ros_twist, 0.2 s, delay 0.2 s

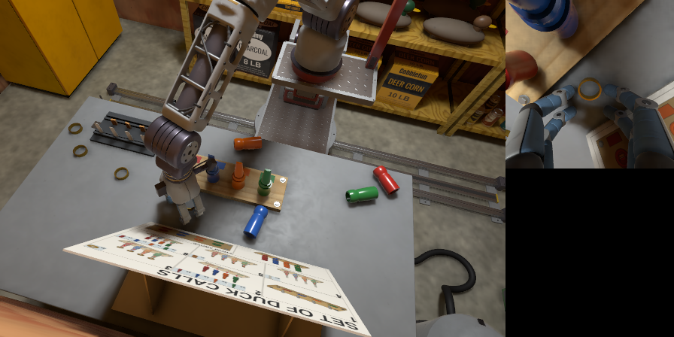R 905 -234 877, 5 -4 -100, 63 77 0, 42, tips 18 -29 147, 18 29 147, -18 29 146, -18 -29 147. Camera 1188 -26 1583, -52 -8 -85, -26 96 6

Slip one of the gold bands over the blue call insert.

twist: {linear: {x: 0.000, y: 0.000, z: 0.000}, angular: {x: 0.00, y: 0.00, z: 0.00}}
gripper: {position: 0.031}
thumb: {thumb_x: 0.000, thumb_y: 0.021, thumb_z: 0.000}
index: {index_x: 0.000, index_y: -0.014, index_z: -0.001}
middle: {middle_x: 0.000, middle_y: -0.018, middle_z: 0.000}
ring: {ring_x: 0.000, ring_y: 0.013, ring_z: 0.000}
